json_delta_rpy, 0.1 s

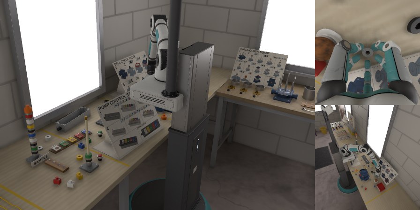R 437 -442 805, 0 0 -100, 97 24 0, 41, tips 0 -29 147, 27 -8 146, 17 23 147, -16 23 147, -27 -9 146. Base. Camera -692 1415 1744, 45 -78 -43, -86 -51 4

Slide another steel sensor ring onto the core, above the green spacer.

{"arm": {"position": {"x": 0.2, "y": -0.2, "z": -2.7}, "grip": 0.21, "thumb": {"thumb_x": 0.0, "thumb_y": 3.0, "thumb_z": 0.0}, "index": {"index_x": -3.0, "index_y": 1.0, "index_z": 0.0}, "middle": {"middle_x": -2.0, "middle_y": -3.0, "middle_z": 0.0}, "ring": {"ring_x": 2.0, "ring_y": -3.0, "ring_z": 0.0}, "little": {"little_x": 3.0, "little_y": 1.0, "little_z": 0.0}}}
